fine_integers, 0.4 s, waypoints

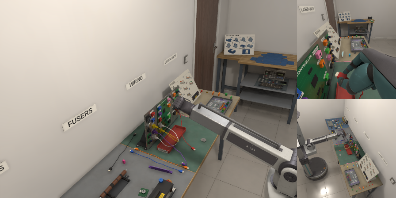R 741 -356 1116, 56 -31 -77, -49 -87 0, 0, tips 19 36 122, 16 61 122, 7 33 70, -8 29 64, -17 31 57. Base. Camera 373 1015 1964, 34 -81 -47, -93 -35 -6
74134,-35601,111637,27108,-7010,9811,0,1938,3616,12244,1632,6121,12208,692,3267,7028,-762,2883,6399,-1721,3092,5703,0,0,0

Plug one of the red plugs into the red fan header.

78027,-32326,103759,28486,-3516,10437,0,2002,5621,11361,1981,4066,11513,687,3264,7011,-778,2900,6341,-1660,3110,5780,2,0,1
